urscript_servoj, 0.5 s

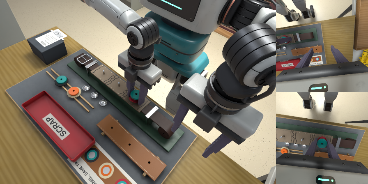R joints 100 -2 -96 83 -79 85 -94, 403 86 88, 0 0 -100, 3 100 0, 39. L joints 107 54 -86 93 101 -106 38, 471 310 202, 0 0 -100, 3 100 0, 78. Torso joints 350. Base. Camera 703 304 602, -50 -35 -79, -65 76 7
servoj([1.7519, -0.0377, -1.6743, 1.4524, -1.3761, 1.4870, -1.6359]) # right
rq_move(177) # right
servoj([1.8602, 0.9475, -1.5089, 1.6176, 1.7617, -1.8527, 0.6706]) # left
rq_move(100) # left
set_torso([0.350])
set_base([0.000, 0.000, 0.0000])

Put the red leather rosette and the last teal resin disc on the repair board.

servoj([1.7898, -0.0366, -1.6379, 1.4395, -1.3428, 1.5291, -1.6446]) # right
rq_move(182) # right
